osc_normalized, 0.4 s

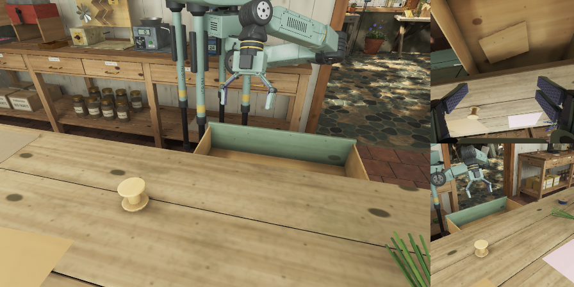R 599 -247 128, 27 -26 -93, 80 59 7, 120. Camera 1100 -638 414, -72 42 -55, 50 86 0

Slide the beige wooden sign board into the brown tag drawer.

done
